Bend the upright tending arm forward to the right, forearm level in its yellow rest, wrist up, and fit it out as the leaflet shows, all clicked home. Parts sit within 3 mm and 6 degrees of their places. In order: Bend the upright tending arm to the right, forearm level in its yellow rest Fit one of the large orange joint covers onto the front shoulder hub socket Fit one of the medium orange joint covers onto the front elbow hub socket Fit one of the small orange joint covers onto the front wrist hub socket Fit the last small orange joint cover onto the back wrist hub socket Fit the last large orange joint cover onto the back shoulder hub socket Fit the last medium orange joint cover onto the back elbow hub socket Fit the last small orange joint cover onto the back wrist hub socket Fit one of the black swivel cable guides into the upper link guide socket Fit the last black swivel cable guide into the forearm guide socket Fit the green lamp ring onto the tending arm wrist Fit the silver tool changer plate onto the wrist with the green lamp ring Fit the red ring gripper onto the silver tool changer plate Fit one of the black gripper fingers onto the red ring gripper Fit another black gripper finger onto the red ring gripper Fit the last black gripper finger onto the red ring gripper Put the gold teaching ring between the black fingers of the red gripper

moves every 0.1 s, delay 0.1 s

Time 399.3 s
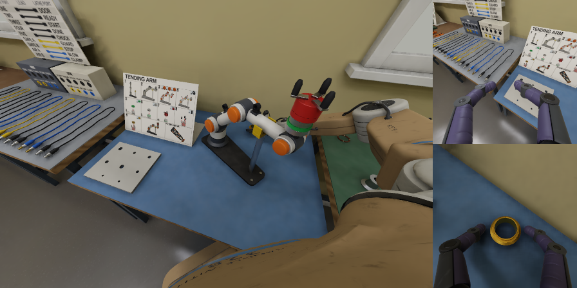C548 R555638406465562570589500545066t500459646i500541647e603558319 L370556304476552582596500528032t500525646i500476647e365540203 E474547

Rt500505500i500495500
Rt500505500i500495500
Rt500505500i500495500
Rt500505500i500495500
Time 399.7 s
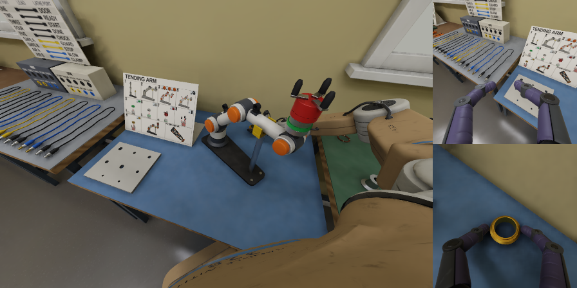C548 R555637406465562570589500545054t500465646i500536647e603558319 L370556304476552582596500528032t500525646i500476647e365540203 E474547

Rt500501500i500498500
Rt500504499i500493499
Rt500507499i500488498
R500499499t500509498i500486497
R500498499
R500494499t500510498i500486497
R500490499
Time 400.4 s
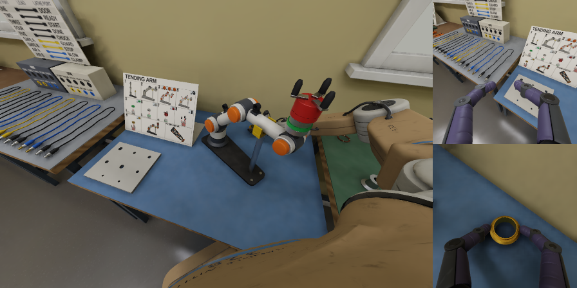C548 R555637406465562570589500545051t500467646i500534646e603557319 L370556304476552582596500528032t500525646i500476647e365540203 E474547

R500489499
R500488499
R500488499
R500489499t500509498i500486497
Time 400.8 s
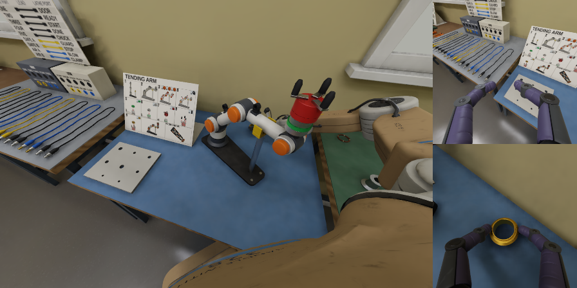C548 R555633406465562571589500545033t500474645i500524644e605555318 L370556304476552582596500528032t500525646i500476647e365540203 E474547

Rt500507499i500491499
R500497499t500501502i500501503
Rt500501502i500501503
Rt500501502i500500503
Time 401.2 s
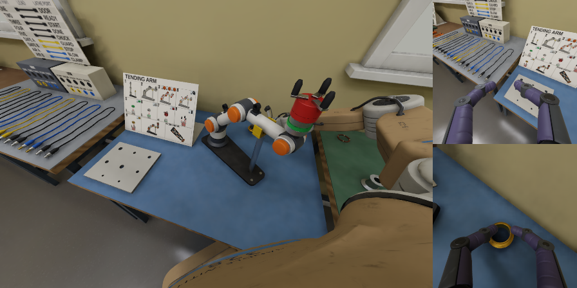C548 R555631406465562570589500545026t500478645i500520646e606554318 L370556304476552582596500528032t500525646i500476647e365540203 E474547

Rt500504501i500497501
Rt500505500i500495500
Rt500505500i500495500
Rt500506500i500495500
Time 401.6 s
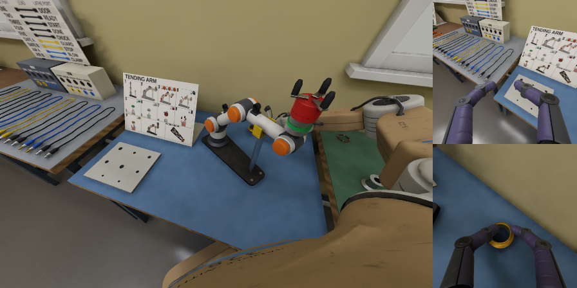C548 R555631406465562570589500545017t500483646i500516647e606554318 L370556304476552582596500528032t500525646i500476647e365540203 E474547

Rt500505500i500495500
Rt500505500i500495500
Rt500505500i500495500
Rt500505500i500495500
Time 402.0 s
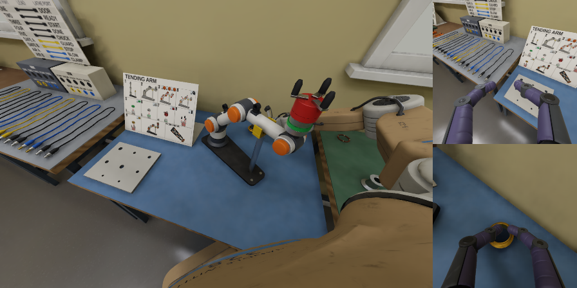C548 R555631406465562570589500545005t500489646i500511647e606554318 L370556304476552582596500528032t500525646i500476647e365540203 E474547

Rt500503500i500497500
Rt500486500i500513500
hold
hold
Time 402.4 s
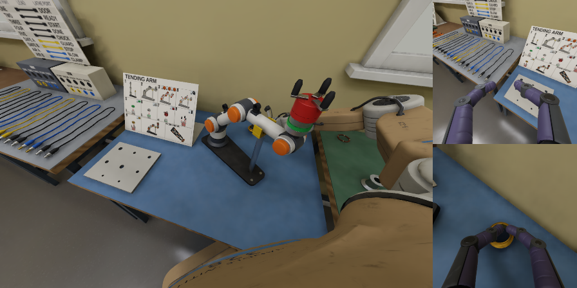C548 R555631406465562570589500545018t500482646i500516647e606554318 L370556304476552582596500528032t500525646i500476647e365540203 E474547

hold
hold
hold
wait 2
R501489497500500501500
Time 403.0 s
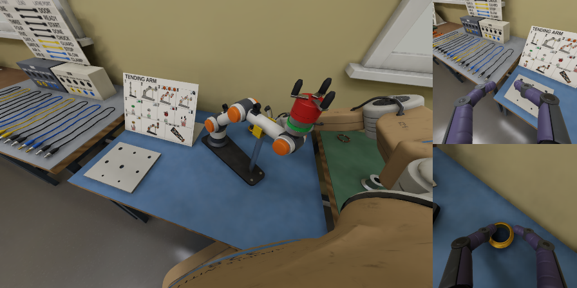C548 R555631406465562570589500545029t500477646i500522647e606554318 L370556304476552582596500528032t500525646i500476647e365540203 E474547

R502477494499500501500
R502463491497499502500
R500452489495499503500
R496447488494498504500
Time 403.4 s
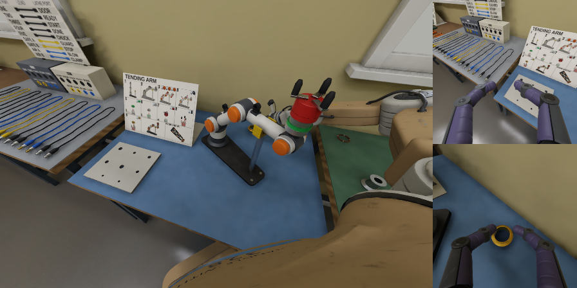C548 R556618403463563568589504545029t500477646i500522647e612548314 L370556304476551582596500528032t500525646i500476647e365540203 E474547

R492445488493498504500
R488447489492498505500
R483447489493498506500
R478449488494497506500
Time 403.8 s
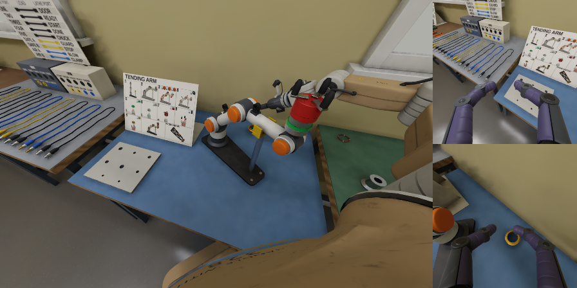C548 R551595398456566561587515547029t500477646i500522647e615541312 L370556304476552582596500528032t500525646i500476647e365540203 E474547

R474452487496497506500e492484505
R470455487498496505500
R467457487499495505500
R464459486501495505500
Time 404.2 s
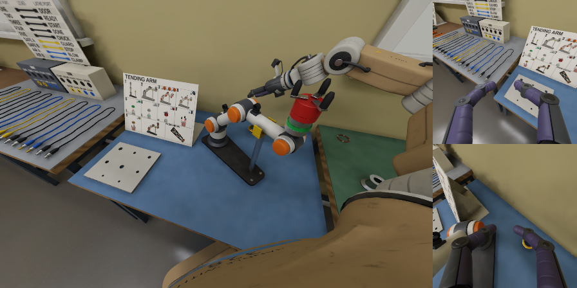C548 R538576393447564556583524551029t500477646i500522647e613535314 L370556304476552582596500528032t500525646i500476647e365540203 E474547

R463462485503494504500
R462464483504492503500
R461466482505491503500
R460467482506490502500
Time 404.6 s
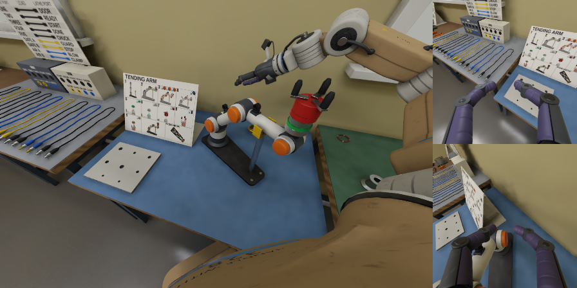C548 R521561386438558553576525561029t500477646i500522647e608530317 L370556304476552582596500528032t500525646i500476647e365540203 E474547

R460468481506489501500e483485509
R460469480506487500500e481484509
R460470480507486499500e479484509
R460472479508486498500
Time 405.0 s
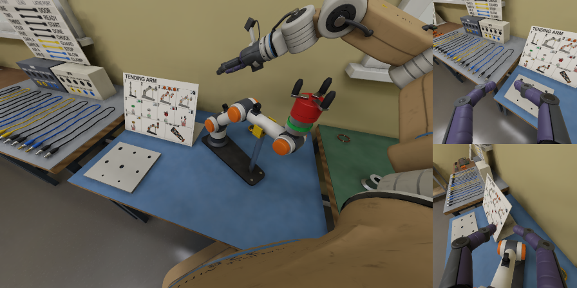C548 R504548378429554546563518576029t500477646i500522647e600523321 L370556304476552582596500528032t500525646i500476647e365539203 E474547

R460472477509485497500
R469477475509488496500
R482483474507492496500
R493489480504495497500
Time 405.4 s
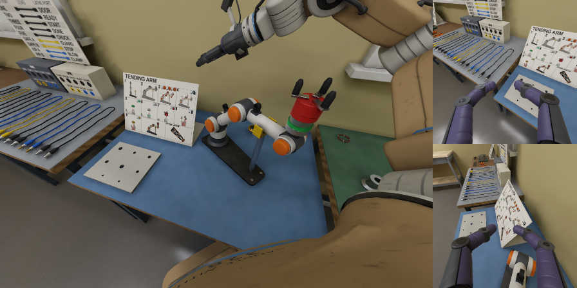C548 R490538367425553540549505587029t500477646i500522647e593517323 L370556304476552582596500528032t500525646i500476647e365539203 E474547

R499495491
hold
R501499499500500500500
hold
